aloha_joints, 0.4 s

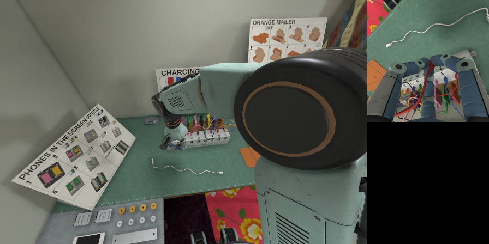R joints -28 17 101 -13 62 7, 398 174 191, -5 -17 -98, 89 45 -12, 2, tips 0 -5 145, 14 8 144, -4 4 145. Torso joints 244. Base. Camera 55 201 695, 70 -8 -71, -12 -99 0
[-0.481, 0.289, 1.766, -0.224, 1.080, 0.125, 0.01, 0.000, -0.005, 0.145, 0.014, 0.008, 0.144, -0.004, 0.004, 0.145, 0.244, 0.000, 0.000, 0.000]

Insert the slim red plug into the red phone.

[-0.476, 0.299, 1.755, -0.221, 1.083, 0.117, 0.05, 0.000, 0.011, 0.135, -0.003, -0.002, 0.133, 0.018, -0.010, 0.128, 0.244, 0.019, 0.000, 0.000]
